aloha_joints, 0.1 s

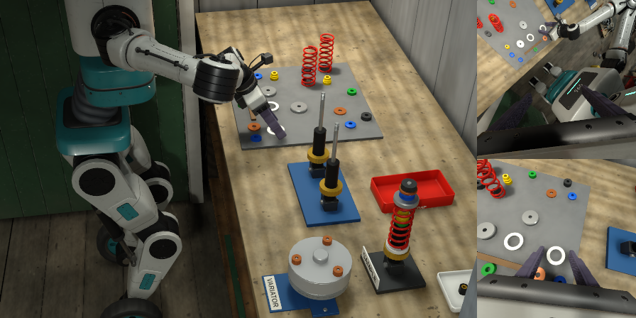R joints 99 54 -123 132 -136 63 -92, 446 -203 29, 50 4 -86, 9 -100 0, 64. L joints 144 35 -96 88 -20 104 -145, 276 92 466, -28 -31 -91, -51 -76 42, 128. Torso joints 345. Base. Camera 76 -1685 1124, 14 77 -62, 98 -18 -1
[2.515, 0.604, -1.679, 1.540, -0.352, 1.819, -2.530, 1.00, 1.731, 0.941, -2.140, 2.305, -2.379, 1.102, -1.607, 0.50, 0.345, 0.000, 0.000, 0.000]

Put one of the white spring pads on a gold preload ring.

[2.515, 0.604, -1.679, 1.540, -0.352, 1.819, -2.530, 1.00, 1.735, 0.941, -2.138, 2.299, -2.361, 1.097, -1.617, 0.19, 0.345, 0.000, 0.000, 0.000]
